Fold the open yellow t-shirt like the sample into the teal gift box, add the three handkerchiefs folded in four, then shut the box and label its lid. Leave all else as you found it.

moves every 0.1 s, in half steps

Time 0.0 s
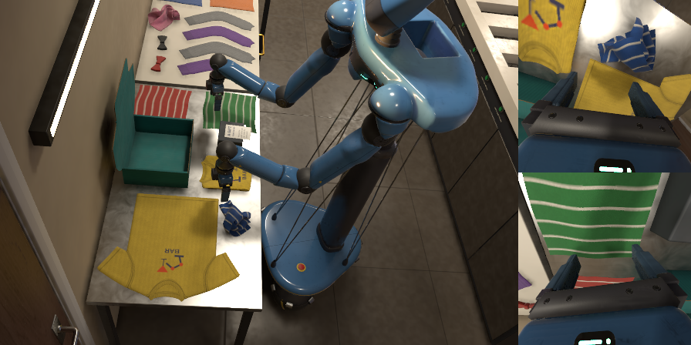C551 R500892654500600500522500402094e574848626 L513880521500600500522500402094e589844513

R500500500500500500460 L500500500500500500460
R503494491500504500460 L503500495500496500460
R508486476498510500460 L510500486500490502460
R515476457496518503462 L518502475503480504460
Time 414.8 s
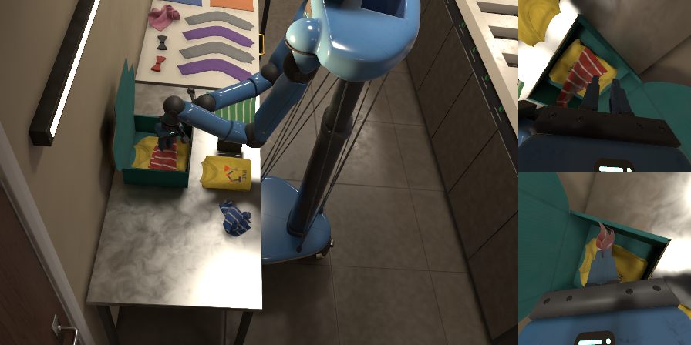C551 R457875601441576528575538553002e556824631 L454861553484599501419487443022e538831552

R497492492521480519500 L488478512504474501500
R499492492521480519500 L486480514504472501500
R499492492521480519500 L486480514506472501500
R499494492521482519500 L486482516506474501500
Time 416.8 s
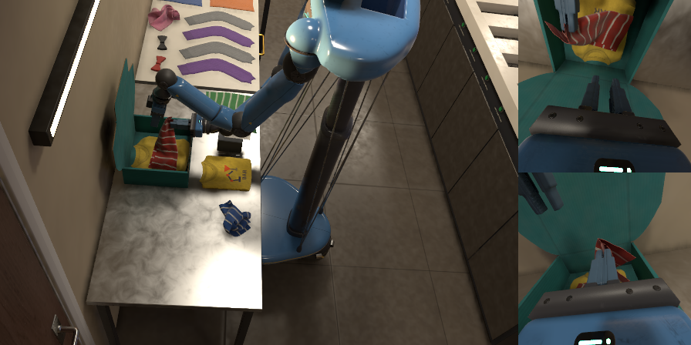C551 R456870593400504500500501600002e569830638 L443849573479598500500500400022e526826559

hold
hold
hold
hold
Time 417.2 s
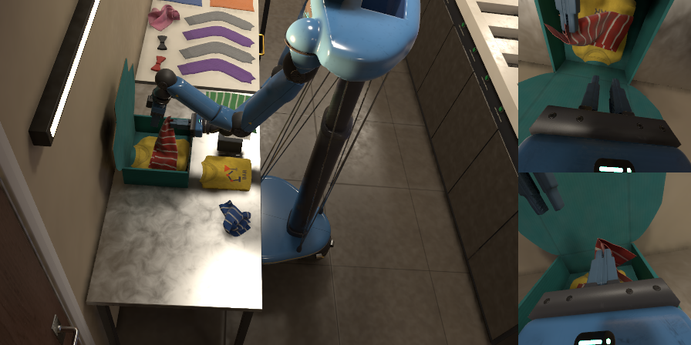C551 R455870593400503500500500600002e569830638 L443849573480598500500500400022e526826559

hold
hold
hold
hold
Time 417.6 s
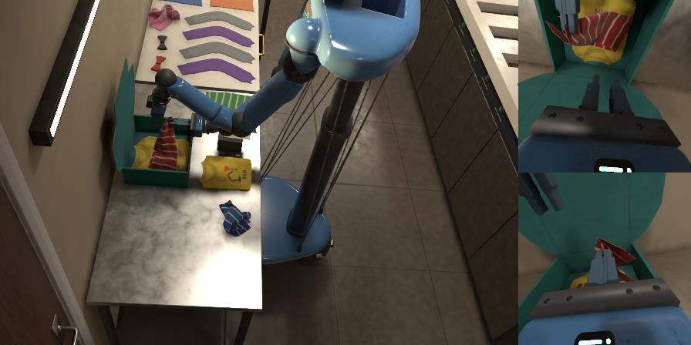C551 R456870593400503500500500600002e569830638 L443849573480598500500500400022e526826559

R500498500499500494500 L501500494501502504500
R500496500500500486500 L500500484503506506500
R500494500501500480500 L498498474507510509500
R498490498500500474500 L499498468508512511500
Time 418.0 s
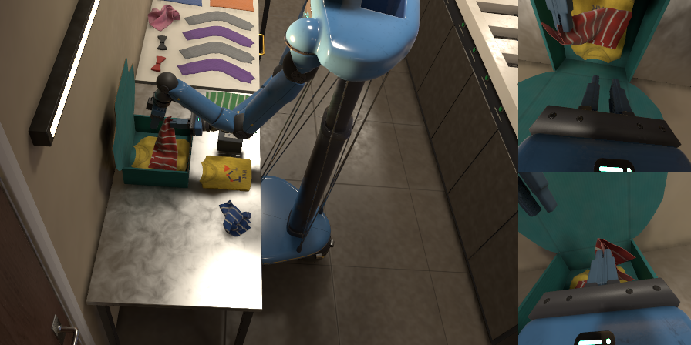C551 R455869593401513501501500600002e571831639 L442849570476597504496503400022e528827557

R497488496500500472500 L501500465508512511500
R497486496500500472500 L499498466510512511500
R498488498499500470500 L499500466510512513500
R498488498499500470500 L501500467508510513500
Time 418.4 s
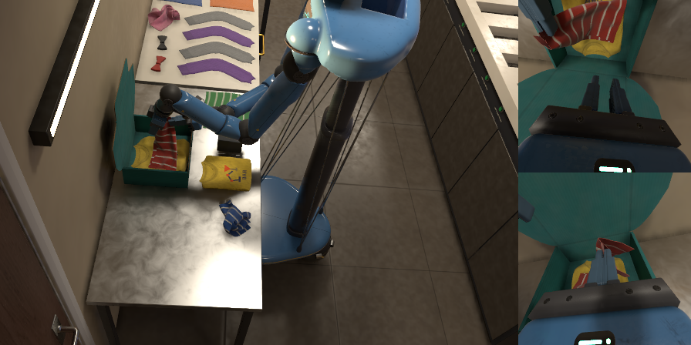C551 R455867593406534501501501600002e572831641 L442849562468594513486509401022e533829552

R497486496499500470500 L503500467508510511500
R497484494499500470500 L501500467508512511500
R497484494497500470500 L503500467508514513500
R497484494493502471500 L505498467510514515500
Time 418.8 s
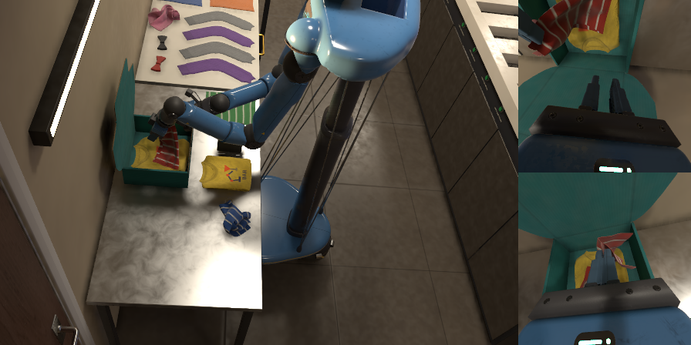C551 R454863592416554500501502600002e568830639 L443849555461589522476513404022e538831549

R495480493490504473500 L511498464510514515500
R495478493488504474500 L514500461510514515500
R495474493487504472500 L516500463510516515500
R493474491489504471500 L519500465510516515500
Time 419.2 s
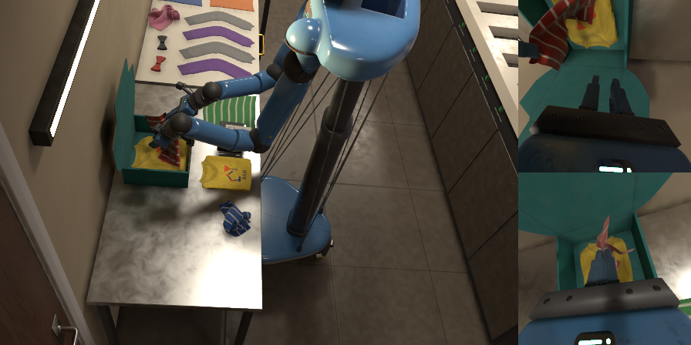C551 R453859590429571497505510599002e561827636 L446849547455582534463517409022e543832546

R493476491489504471500 L517500469510514515500
R495478493487504472500 L516502475510514515500
R497478494488506474500 L515500481510514515500
R497480496488510476500 L515500490510514513500
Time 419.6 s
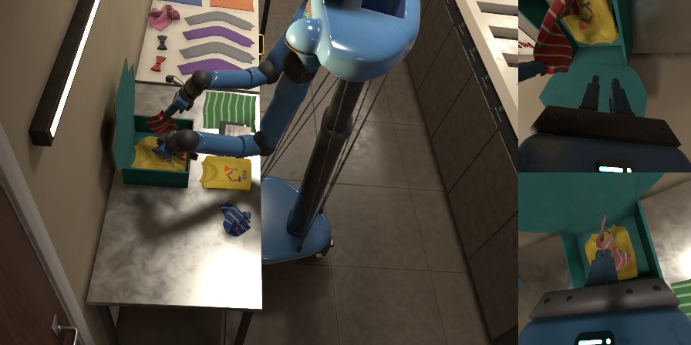C551 R452854588445583493512516598002e551822632 L449849541450574546451520415022e548833544

R498480498485518482500 L514500496508512511500
R498482500484528488500 L510500498507510509500
R498482502484532490500 L510500498507510509500
R498482500484532490500 L510500498505510509500
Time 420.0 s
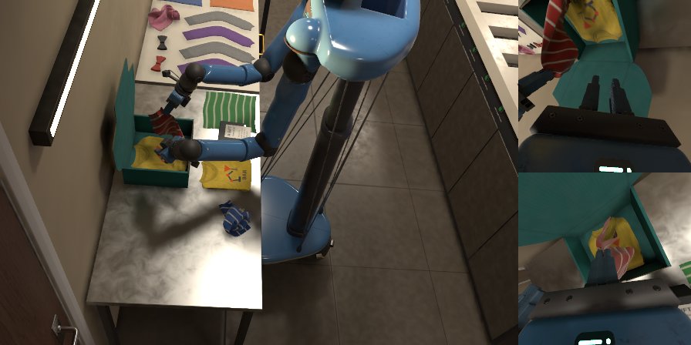C551 R451850588453588492532525591002e546819631 L452849540449567554442520421022e550833544

R498482500482532491500 L510500498505510509500
R498484500482532491500 L508500499507510509500
R498482500485532492500 L508500499507508509500
R500484500485532492500 L508498501505508509500
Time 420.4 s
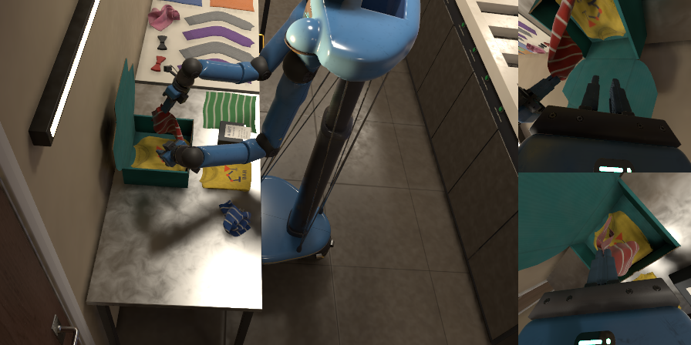C551 R451846588457590491555533577002e543817630 L454849540448560561436520426022e551833543

R500486500482532491500 L508498501505510507500
R498486500482532491500 L508500501507510507500
R498488500484532490500 L506500501507510509500
R500490500484530490500 L506500501507510509500
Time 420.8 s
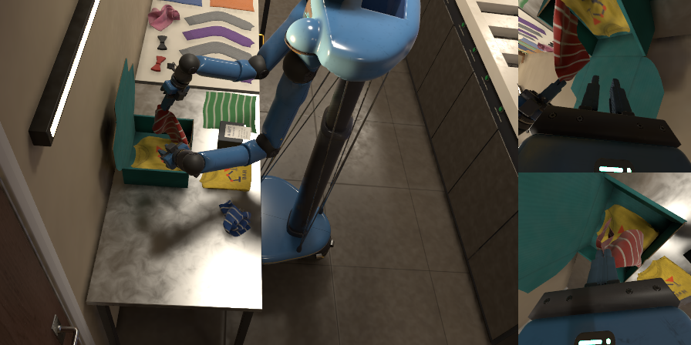C551 R450843588462592490574537556002e540815629 L455849540449554568429519432022e551833543

R500490500485532492500 L506498501507510509500
R500490500485532492500 L506498501505508509500
R502492500485532492500 L504500501505508507500
R502494500485532492500 L505500503505508507500
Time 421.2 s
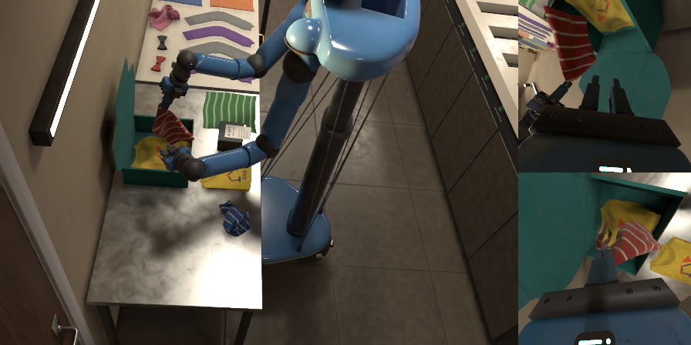C551 R450841588465593488587538532002e539813629 L457849540451547574423517438022e551833542

R500494500485534494500 L503498504505506505500
R500494500487534494500 L503500504505506505500
R500494502489534494500 L503500504503506506500
R500496502489532494500 L505500503503504506500
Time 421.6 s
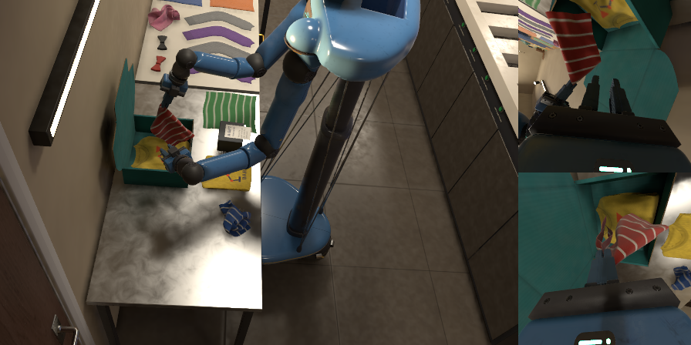C551 R450840588466593487594535504002e538813629 L457849541453542577420516442022e550833541

R500498500493520497500
hold
L500498502
hold
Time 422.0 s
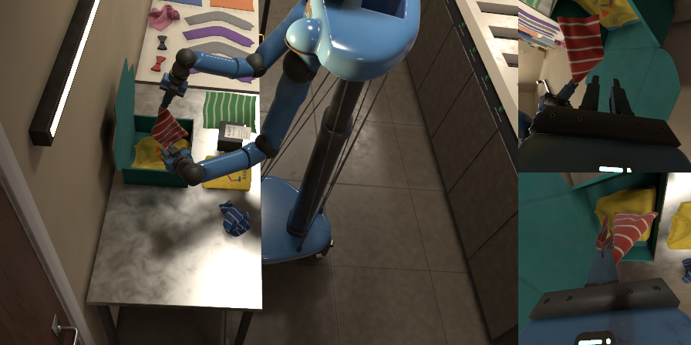C551 R450840588466593488594534495002e538813629 L457849541453541578419515443022e550833541

R500498500498500500500
R500498500498502500500 L500500500500502500500
R502498500495514497500 L502500502502504502500
R502496500491526495500 L503500506503504504500
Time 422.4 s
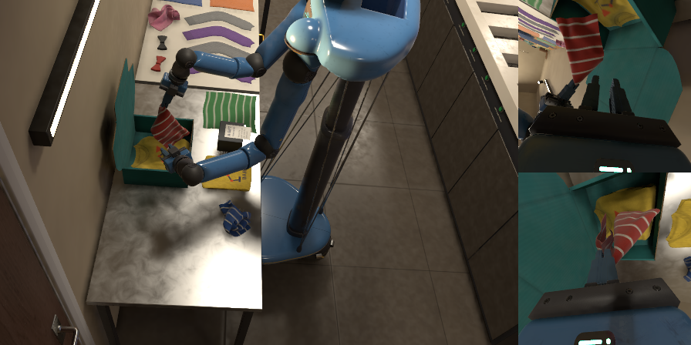C551 R451840588466593487594533490002e537813629 L458849542454540579418515444022e550833541

R500494500487532494500 L503500506503504506500
R500494500487534494500 L503500508505506505500
R500496502487534494500 L503498508505506505500
R500496500487534494500 L503500508503506506500
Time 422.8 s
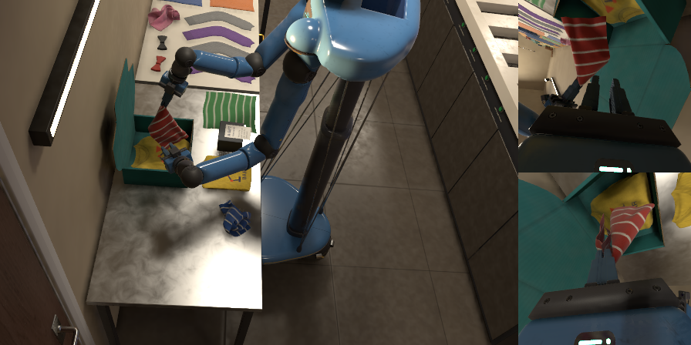C551 R450839588467593487589526464002e537812629 L458849543455536582416513448022e550833541

R500496500487534494500 L503500508503506504500
R502496500489534494500 L504498510505506505500
R502498502489536494500 L502500510505504505500
R500498500487536494500 L501500508505504505500
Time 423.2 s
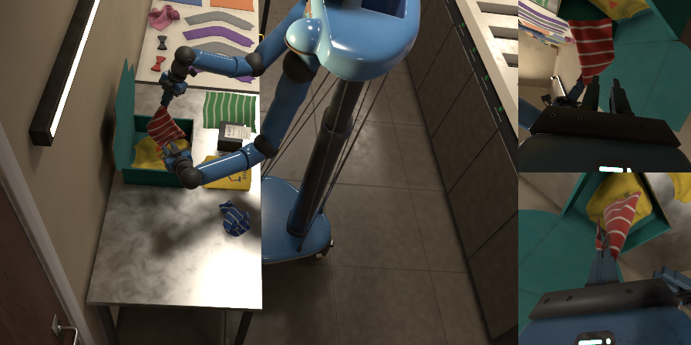C551 R451838588468594487577518439002e536812629 L458849545457532584413511452022e549833541

R500496500487534494500 L503498508503506506500
R500496500487534494500 L503498508503506506500
R500498500487534494500 L501500508505506505500
R500498500489534494500 L501500508505506503500
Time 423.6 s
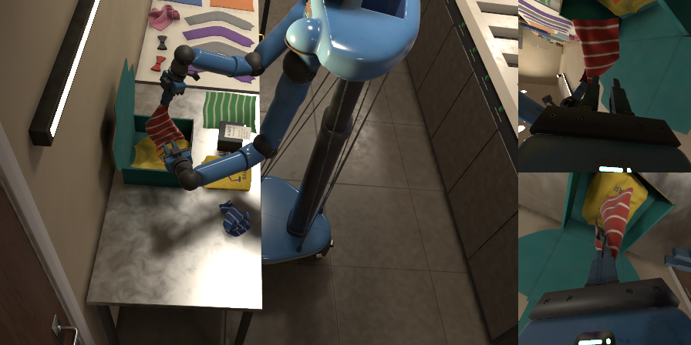C551 R450838588469594486559507420002e536811629 L459849547460527587411509456022e549833540

R500498500489534494500 L501498506503504504500
R502500500487534496500 L501498506503504506500
R502500500487534496500 L501500506503504506500
R500500500489534494500 L501500506
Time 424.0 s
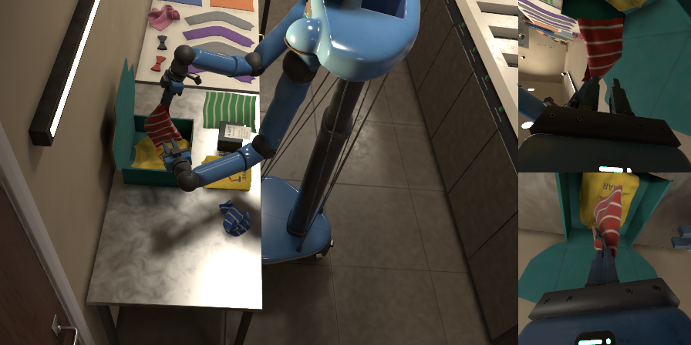C551 R451838588469594485536497407002e536811629 L459849548462524589409507459022e548832540

R500498500489534494500 L503500506502502502500
R500498502487534494500 L501500508502504502500
R500500502487534494500 L501500506
R500500500489534494500 L501498506502502502500
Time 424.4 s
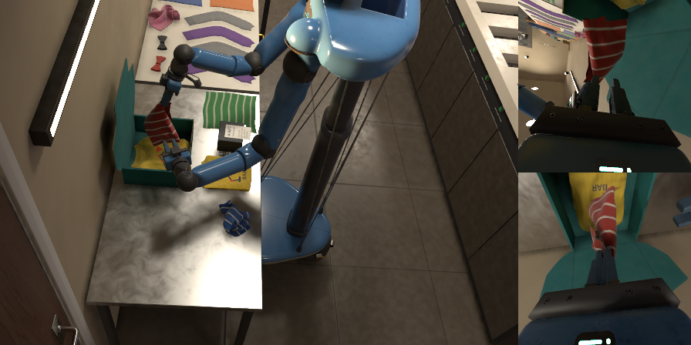C551 R450838588470594485510487401002e536811629 L459849549463523590408506461022e548832540

R502500500489534494500 L501498506503502504500
R502498500489534494500 L501500506
R500498500489534494500 L501500506500502502500
R500498500489534494500 L501500506502504502500
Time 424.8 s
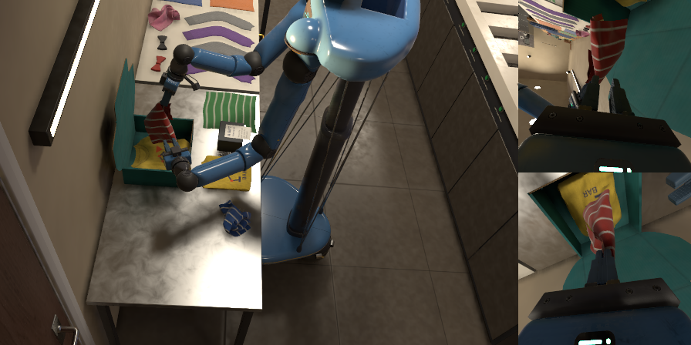C551 R451837588470594485483479404002e535811629 L459849551464521591407505462022e548832540

R500500500489534494500 L501500506503504504500
R500500500487536494500 L501500506
R500500500487536496500 L501500506502502502500
R502498500489534496500 L501498506502502502500
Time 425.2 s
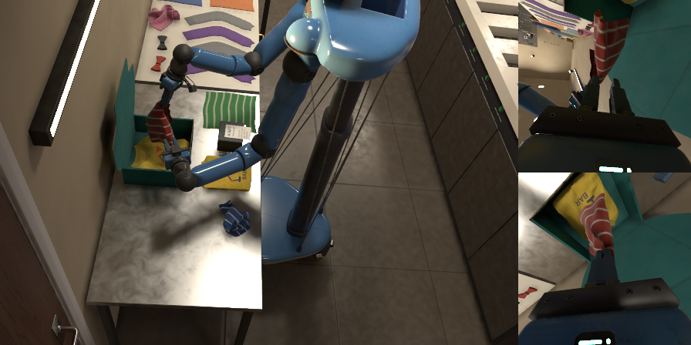C551 R450838588470594484457472414002e535811630 L459849552466518592407504465022e547832540

R502498500489534494500 L501498506501502504500
R500500500489534494500 L501500506501502504500
R500500500489534494500 L501500506502502502500
R500498500489534494500 L499498506502504502500
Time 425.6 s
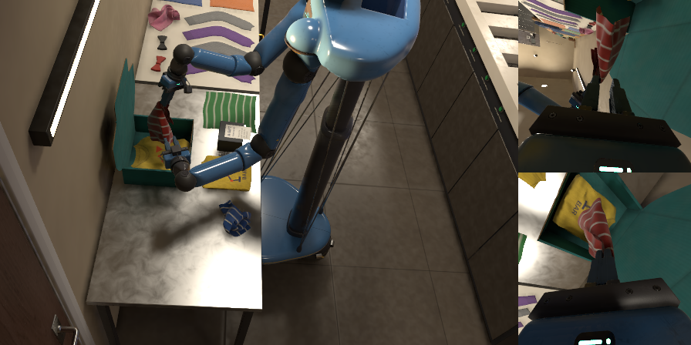C551 R451838588470594484435468431002e535811630 L459849553467517593406502466022e547832540

R500498500487534494500 L499500506
R500500500487534494500 L501500506502502502500
R500500502489534494500 L501498506503502504500
R500500502489534494500 L501498506
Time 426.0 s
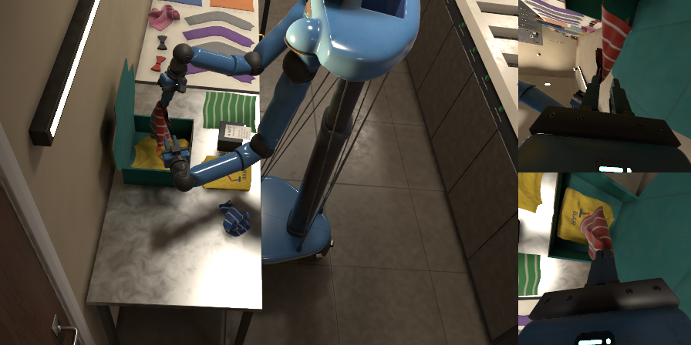C551 R450838588471594483418466454002e535811630 L459849555469515594405501468022e546832540

R500498500491528495500 L501498504500502502500
R502500500493520497500 L501500504
R502500500496510499500
L500500500
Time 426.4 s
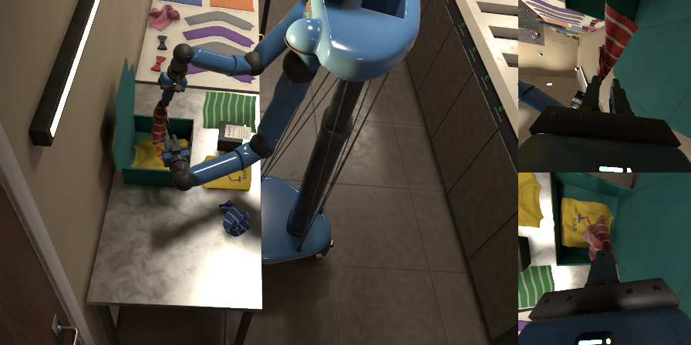C551 R451838588470594482411466469002e535811630 L459849555469514594405500469022e546832540

R500498500
hold
hold
hold
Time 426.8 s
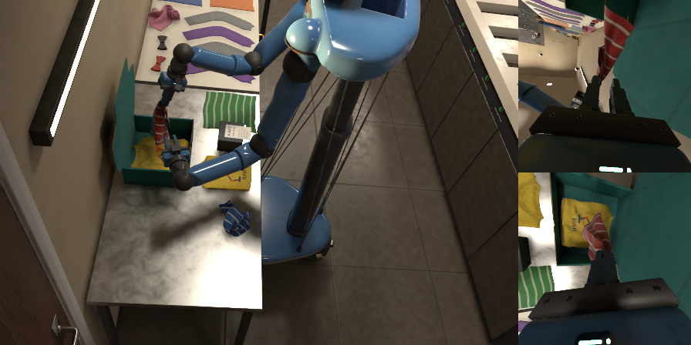C551 R450837588470594482411466469002e535811630 L459849555469514594405500469022e546832540

hold
hold
hold
hold
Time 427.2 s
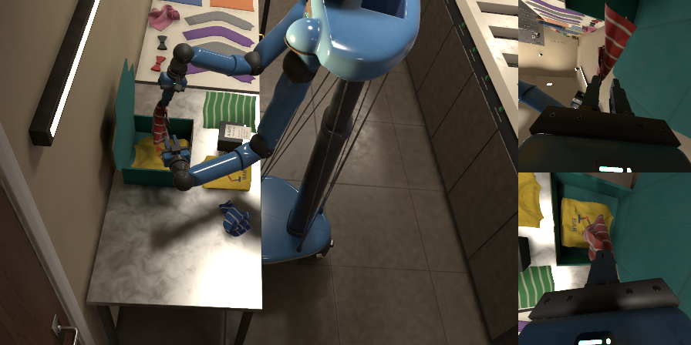C551 R450837588470594482411466469002e535811630 L459849555469514594405500469022e546832540

hold
hold
R500500500500502500500
L500498502500502500512
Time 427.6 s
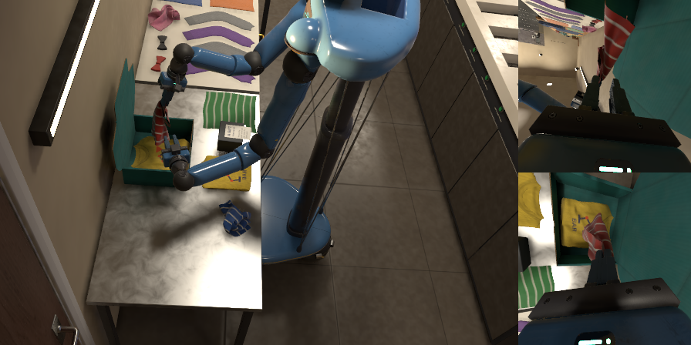C551 R450838588470594482411466469002e535811630 L459849555469514594405500469022e546832540

L498498510500504500500
L497500521500506500500
L495500533498508500500
L492498540496510499500
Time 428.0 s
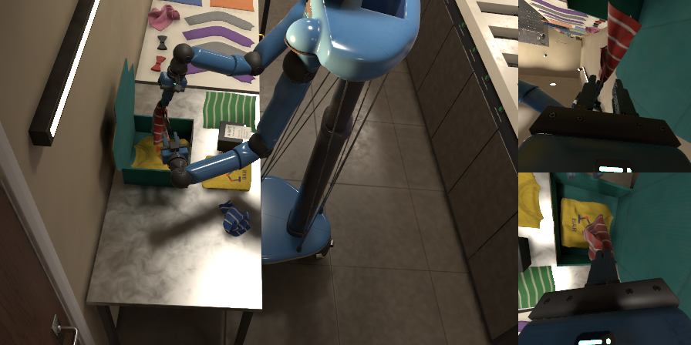C551 R450838588470594483411466470002e535811630 L458849560474515595404500473034e544832541

L493498544496512499500
L495500543496512501500
L494500541496512501500
L492498542496512499500
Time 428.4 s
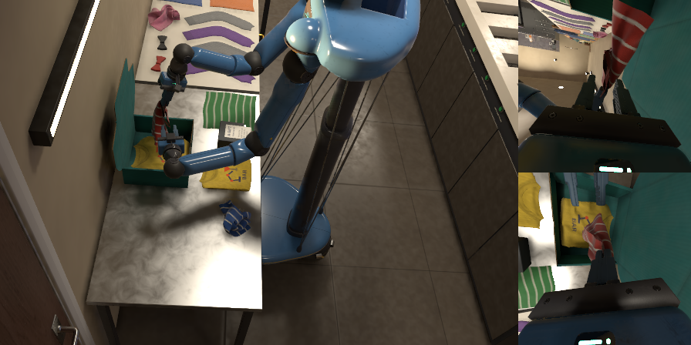C551 R450838588470594483411466470002e535811630 L457849569482518597402500482034e541831542

L493498544496512499500
L494500541498510498500
L495500531498508500500
L497498521498506500500
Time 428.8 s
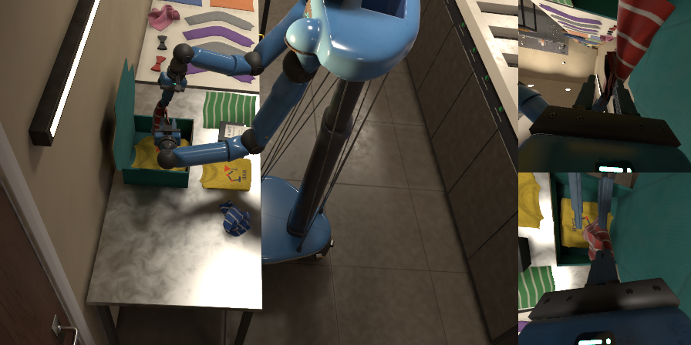C551 R450838588470594483411466470002e535811630 L455849578490520597400500490034e537830543

L500498510
hold
hold
hold
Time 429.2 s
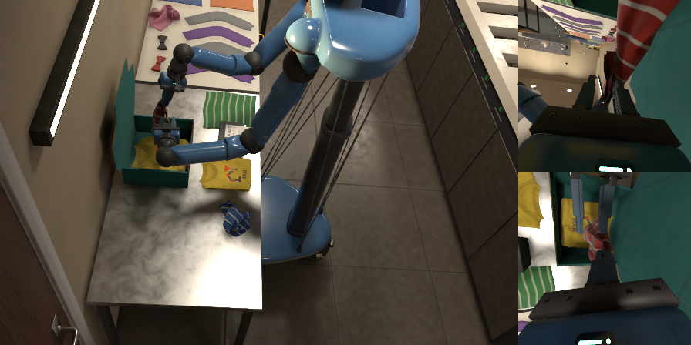C551 R450838588470594483411466470002e535811630 L455849579492521597400500491034e537830543

hold
hold
L500500502
L501500504
L499500506
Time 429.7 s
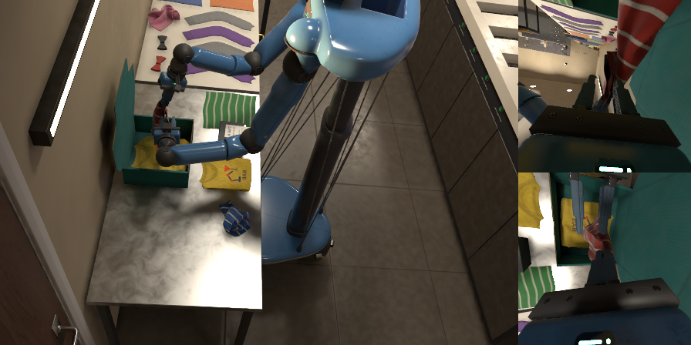C551 R450838588470594483411466470002e535811630 L455849580492521597400500491034e537830544

L498502510
L499504516
L499504520
L497504523
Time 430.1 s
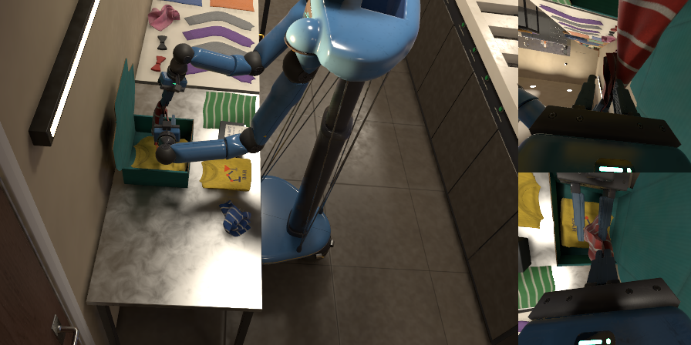C551 R450838588470594483411466470002e535811630 L454850583492521597400500491034e537830544

L497504521
L499504520
L499504520
L499502520
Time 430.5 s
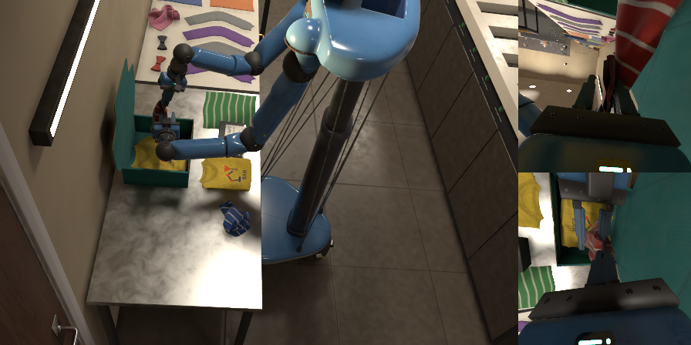C551 R450838588470594483411466470002e535811630 L454851588492521597400500491034e537830546

L499502518
L500502514
L499502508
hold
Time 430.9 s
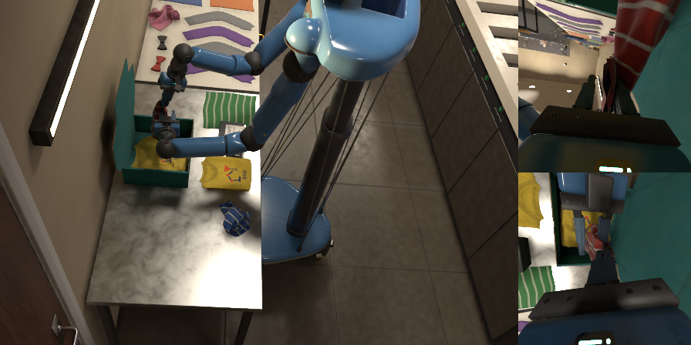C551 R450838588470594483411466470002e535811630 L453851591492521597400500491034e537830547

L500498500
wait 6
L500500500500500500492
hold
hold
